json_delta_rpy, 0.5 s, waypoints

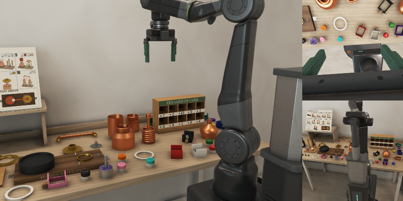R 429 102 420, 0 0 -100, 0 -100 0, 110. Base. Camera -569 608 506, 88 -41 -23, -42 -91 0

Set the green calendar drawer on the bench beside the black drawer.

{"arm": {"position": {"x": -2.1, "y": 1.6, "z": 0.6}, "rotation": {"roll": -0.1, "pitch": -0.1, "yaw": 0.0}}, "base": {"forward": 23.1, "left": -21.3, "turn_left": -0.7}}
